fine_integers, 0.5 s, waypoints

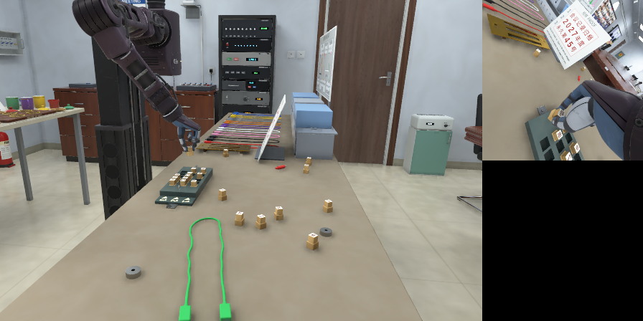R 228 -256 91, 1 0 -100, 84 55 1, 4, tips 13 27 105, 13 50 105, 6 37 56, -8 34 50, -18 34 45. Base. Camera 508 -1284 359, -11 95 -28, 99 11 1
22791,-25558,9147,14918,27569,143,376,1259,2682,10478,1316,4952,10546,554,3683,5634,-805,3428,5030,-1811,3410,4528,0,0,0

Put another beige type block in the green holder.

21779,-29483,6801,22087,22096,181,0,1329,3266,10330,1404,4360,10357,548,3677,5614,-808,3437,5024,-1794,3412,4515,13,2,-2
